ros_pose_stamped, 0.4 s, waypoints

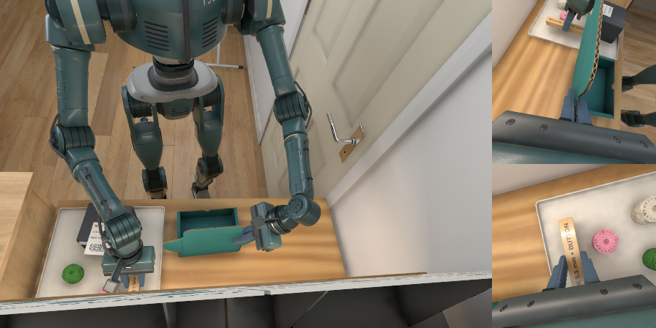R 568 -250 48, 30 -9 -95, -26 -97 0, 25. L 565 25 128, -14 -62 -77, -97 22 -1, 2. Base. Camera 763 -159 875, -46 32 -83, 36 92 16
right_pose: {position: {x: 0.5677, y: -0.2503, z: 0.0483}, orientation: {x: 0.979, y: -0.129, z: 0.158, w: 0.023}}
right_gripper: {position: 0.0251}
left_pose: {position: {x: 0.5652, y: 0.0249, z: 0.1285}, orientation: {x: 0.586, y: -0.736, z: 0.213, w: 0.263}}
left_gripper: {position: 0.0024}
base: {forward: 0.0000, left: 0.0000, turn_left: 0.000}

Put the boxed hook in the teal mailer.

right_pose: {position: {x: 0.5123, y: -0.2288, z: 0.0842}, orientation: {x: 0.978, y: -0.092, z: 0.184, w: 0.026}}
right_gripper: {position: 0.0228}
left_pose: {position: {x: 0.5651, y: 0.0250, z: 0.1281}, orientation: {x: 0.590, y: -0.733, z: 0.214, w: 0.262}}
left_gripper: {position: 0.0000}
base: {forward: -0.0006, left: 0.0004, turn_left: 0.000}
